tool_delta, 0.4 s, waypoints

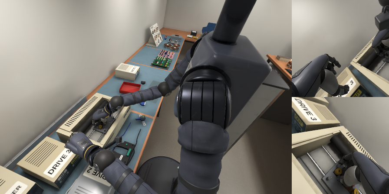R -214 704 539, 0 100 0, -100 0 1, 8, tips 6 32 125, 23 66 126, 7 45 70, -10 42 61, -22 41 56. L -255 584 339, -51 82 25, 64 56 -52, 40, tips 15 -9 124, 15 -84 126, 6 -44 74, -10 -40 66, -22 -39 60. Base. Camera 764, 6 63 77, 100 -10 0

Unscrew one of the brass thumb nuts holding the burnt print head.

R500500500500500500492t510516495i494483495m500500500r500500500l500500500 L500500500500500500499t500501500i500499500m500500500r500500500l500500500 B500500500
